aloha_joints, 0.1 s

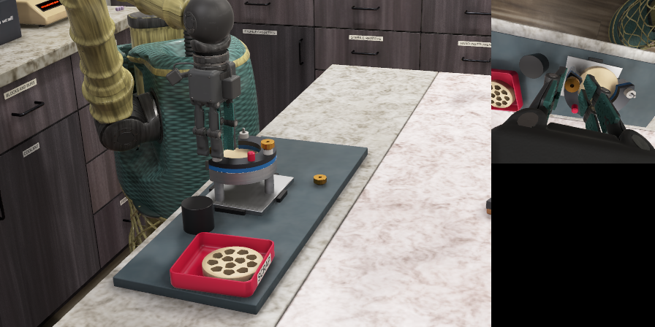R joints 155 12 24 79 159 82 159, 771 -161 1162, 0 -1 -100, -66 75 -1, 33. Torso joints 431. Camera 2058 -535 1700, -87 29 -40, 34 94 -5
[2.704, 0.210, 0.411, 1.384, 2.782, 1.429, 2.779, 0.30, 0.431]

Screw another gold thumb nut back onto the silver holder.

[2.663, 0.285, 0.525, 1.381, 2.680, 1.466, 2.403, 0.30, 0.431]
